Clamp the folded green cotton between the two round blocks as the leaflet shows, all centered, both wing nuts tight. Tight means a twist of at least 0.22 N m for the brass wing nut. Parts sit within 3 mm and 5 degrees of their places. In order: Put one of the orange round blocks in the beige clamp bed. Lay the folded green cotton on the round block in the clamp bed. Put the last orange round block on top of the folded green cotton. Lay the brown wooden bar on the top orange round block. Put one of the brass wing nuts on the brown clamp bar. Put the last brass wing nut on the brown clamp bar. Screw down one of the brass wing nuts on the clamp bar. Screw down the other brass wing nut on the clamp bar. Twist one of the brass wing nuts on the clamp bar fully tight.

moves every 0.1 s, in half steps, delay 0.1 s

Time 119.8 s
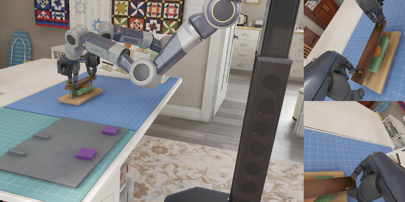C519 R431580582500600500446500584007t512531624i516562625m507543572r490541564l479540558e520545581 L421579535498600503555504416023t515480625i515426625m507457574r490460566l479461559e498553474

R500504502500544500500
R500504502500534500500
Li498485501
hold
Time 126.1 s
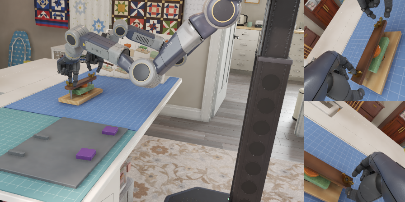C519 R435576582495600497404496527015t515526624i515567625m507543574r490540566l478539559e534555594 L421579535498600503555504416023t515480625i515427625m507457574r490460566l479461559e498553474

R500502502502466498500
R500502502503466496500
R500504502503464496500
R502504502502464498500 Li499488501
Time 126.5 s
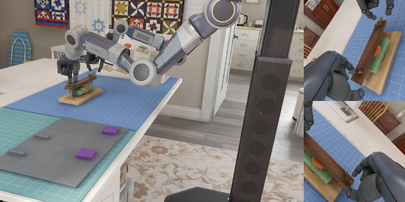C519 R435576582498600498400498501015t515526624i515567625m507543574r490540566l478539559e534554597 L421579535498600503555504416023t515480625i515427625m507457574r490460566l479461559e498553474

R502504502502466498500
R502504500502466498500
R502504502502466498500
R502510502500478498500
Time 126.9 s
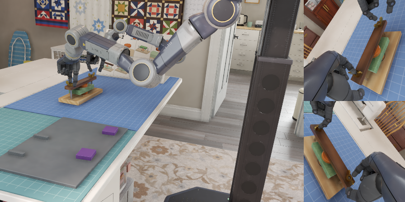C519 R436576583499600500403499474015t515526624i515567625m507543574r490540566l478539559e533552599 L421579535498600503555504416023t515480625i515427625m507457574r490460566l479461559e498553474

R500518500500492498500
R498524500
R498526500
R498528500 L502520498
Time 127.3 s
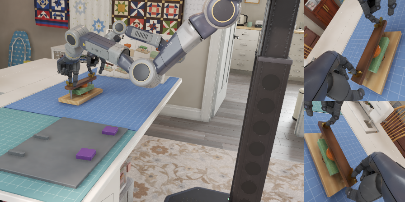C519 R436579583500600500404500471014t515526624i515567625m507543574r490540566l478539559e533553599 L421579535498600503555504416023t515480625i515427625m507457574r490460566l479461559e498553474

R500532500i500501500 L502502498
R502534500i500503501 L502490500
Ri499506502 L500478502496498497500
Ri499508502 L499482504498486500500i501506500
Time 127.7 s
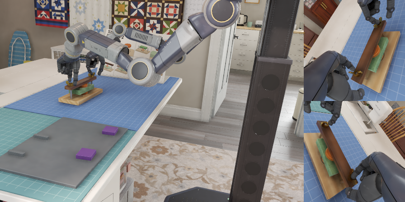C519 R435580583497600499404497471012t515526624i516561624m507543574r490540566l478539559e534553599 L421577534501600500555500417029t515480625i514415626m507457574r490460566l479461559e496552475

Ri499510503 L497494504500472500500i501511499
Ri499511503 L497502504500466500500
Ri499512503 L497502505500464500500i500505499
Ri498513503 L497504505500462500500
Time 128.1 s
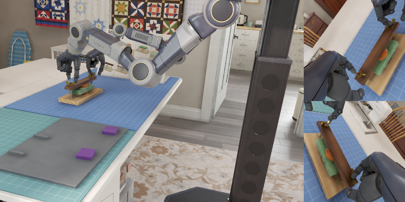C519 R435580583497600499404497471012t515526624i516562624m507543574r490540566l478539559e534554599 L421576535500600501574500432023t515480625i515426625m507457574r490460566l479461559e498554476

Ri498514503 L497504504500462500500
Ri498515503 L497504504500464500500
Ri498516502 L497504504500464500500
Ri498517502 L495504503502464500500
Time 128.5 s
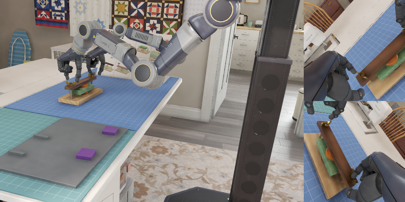C519 R435580583497600499404497471013t515526624i515563624m507543574r490540566l478539559e534554599 L421576536500600501590500456023t515480625i515426625m507457574r490460566l479461559e500555479

Ri498518502 L497504504502464500500
Ri498519503 L497502504500462500500
Ri498519503 L497502504500462500500
Ri498520503 L495504503500464500500
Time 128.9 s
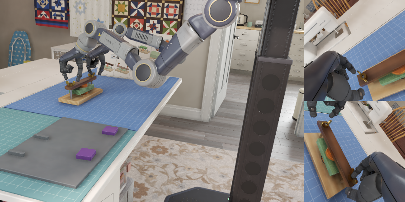C519 R436580583497600499404497471013t515526624i516564624m507543574r490540566l478539559e534554599 L420575537499600502599501483023t515480625i515426625m507457574r490460566l479461559e501555483

Ri498521502 L495506503500464500500
L497504504500464500500
Ri498522502 L498504502502464500500
Ri498523502 L496504501502462500500
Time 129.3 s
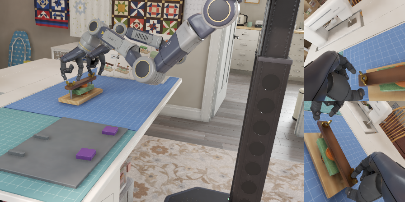C519 R436580583498600499404497471013t515526624i516564624m507543574r490540566l478539559e534554599 L420576537498600503599501511023t515480625i515426625m507457574r490460566l479461559e500553487

L495504503500462498500
R502530498i498524502 L495504503500464498500
L495504503500464500500
L497504504500464500500
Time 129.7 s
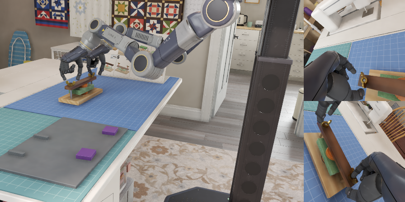C519 R436580583497600499404497471013t515526624i516565624m507543574r490540566l478539559e534554599 L419576538498600503592501539023t515480625i515426625m507457574r490460566l479461559e498549494

Ri497525502 L497504504500464500500
L495504503500464500500
L495504503500464500500
L495504503502462500500
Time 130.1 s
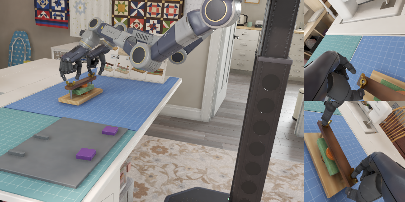C519 R436580583498600499404497471014t515526624i515565625m507543574r490540566l478539559e534554599 L419576539497600503578501563023t515480625i515426625m507457574r490460566l479461559e496543501

L495504503502464500500
Ri497525502 L495504503500476500500
hold
Ri497526501
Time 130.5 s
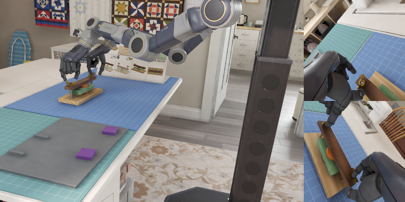C519 R436580583497600499404497471014t515526624i515565625m507543574r490540566l478539559e534554599 L418576539496600503565500576023t515480625i515426625m507457574r490460566l479461559e495537506

hold
Ri497527501
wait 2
L494506499
Ri497527501
hold
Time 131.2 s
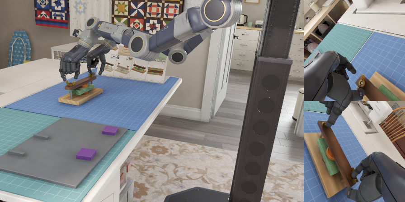C519 R436580583498600499404498471015t515526624i515567625m507543574r490540566l478539559e534554599 L418575539496600503565500576023t515480625i515426625m507457574r490460566l479461559e495536506

Ri498527500
Ri498528501
L498506500t500495500i500505500
L500512502502498500500
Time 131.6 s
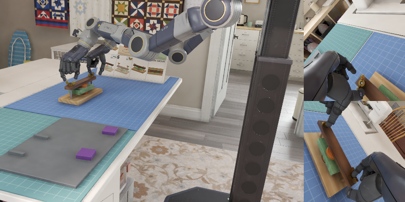C519 R436580583497600499404497471015t515526624i515567625m507543574r490540566l478539559e534554599 L418576539496600503565501576022t515479625i515428625m507457574r490460566l479461559e495536506

L500516502504498501500t500494500i500505500
L498520502t500494500i500505500
L498526498t500499499i500501500
L496518499t500494498i501506499m500500499r500500499
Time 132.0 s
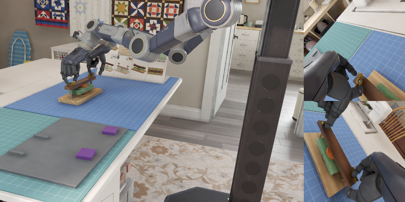C519 R436580583497600499404497471015t515526624i515568625m507543574r490540566l478539559e534554599 L418579540496600504564500577012t516472625i515433625m507457574r490460566l479461559e495538506

Ri497526500 L498514500498506498500t499498500i500502500m499500500r500499500
L496514501495518495500t500494499i501506499m500500499r500500499l500500499
L496508499491526492500t501490497i501509497m500500497r500500497l500500497
L496504499495530495500t500502500i499500500m500499501r500501500l500501500
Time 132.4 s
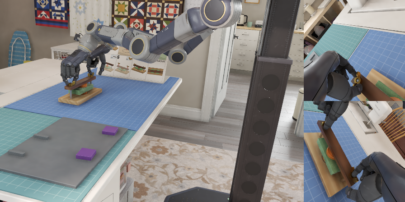C519 R436580583497600499404497471015t515526624i515568625m507543574r490540566l478539559e535554599 L418580540499600501573500569003t516466623i516438624m506457573r490460565l479461558e495538505

Ri498524501 L498504500498532498500i499497501r500500501l500500501
L498504500500532500500t498506502m500500502l500500502e503528466
L498504500502532500500t499504501i500498501
L498506500502532500500t499501501
